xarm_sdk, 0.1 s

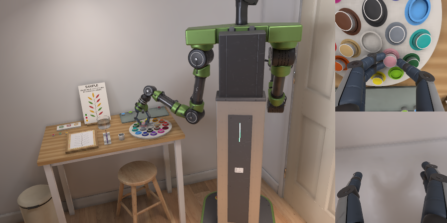R 618 -221 1156, 99 0 -13, 13 0 99, 126, tips 0 -75 146, 12 74 147, -12 74 147. L 176 647 841, 0 0 -100, -32 95 0, 23, tips 0 20 145, 12 -20 146, -12 -20 146. Base. Camera -1658 30 1746, 89 21 -40, 20 -98 -7
right.set_servo_cartesian([618.2, -221.2, 1156.0, 97.2, -0.1, 89.8])
right.set_gripper_position(850)
right.move_thumb(0.0, -75.0, 145.5)
right.move_index(11.5, 73.7, 146.7)
right.move_middle(-11.5, 73.7, 146.7)
left.set_servo_cartesian([176.4, 646.7, 841.1, 180.0, 0.1, -161.1])
left.set_gripper_position(153)
left.move_thumb(0.0, 19.7, 144.8)
left.move_index(11.5, -20.2, 146.0)
left.move_middle(-11.5, -20.1, 146.0)
base.move(0.0, 0.0, 0.0)

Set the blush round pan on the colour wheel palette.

right.set_servo_cartesian([618.1, -221.1, 1156.0, 97.2, -0.1, 89.8])
right.move_thumb(0.0, -74.8, 145.6)
right.move_index(11.5, 73.6, 146.8)
right.move_middle(-11.5, 73.6, 146.8)
left.set_servo_cartesian([177.0, 647.1, 834.8, 180.0, 0.1, -161.1])
left.set_gripper_position(180)
left.move_thumb(0.0, 22.3, 144.8)
left.move_index(11.5, -22.6, 146.0)
left.move_middle(-11.5, -22.6, 146.0)
base.move(-0.1, -0.2, 0.0)
